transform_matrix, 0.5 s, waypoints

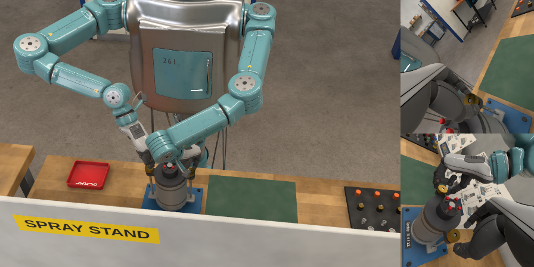R 430 -70 215, 0 1 -100, 74 67 1, 21, tips 15 21 124, 16 72 125, 6 44 74. L 431 67 183, 0 0 -100, 87 -49 0, 10, tips 17 -31 124, 15 -66 125, 6 -45 63. Base. Camera 1252 190 1190, -70 -8 -71, -12 99 1
right matrix: -0.670 0.743 0.004 0.430 0.743 0.670 0.006 -0.070 0.001 0.007 -1.000 0.215; gripper: 0.021; thumb: 0.015 0.021 0.124; index: 0.016 0.072 0.125; middle: 0.006 0.044 0.074
left matrix: 0.492 0.870 -0.005 0.431 0.870 -0.492 -0.003 0.067 -0.005 -0.002 -1.000 0.183; gripper: 0.010; thumb: 0.017 -0.031 0.124; index: 0.015 -0.066 0.125; middle: 0.006 -0.045 0.063
base: 0.000 0.000 0.000

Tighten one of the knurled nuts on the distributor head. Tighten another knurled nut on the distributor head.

right matrix: -0.731 0.682 0.003 0.418 0.682 0.731 0.007 -0.066 0.002 0.008 -1.000 0.232; gripper: 0.017; thumb: 0.016 0.025 0.123; index: 0.016 0.068 0.124
left matrix: 0.496 0.868 -0.003 0.431 0.868 -0.496 -0.001 0.067 -0.003 -0.002 -1.000 0.183; thumb: 0.017 -0.029 0.124; index: 0.015 -0.067 0.125
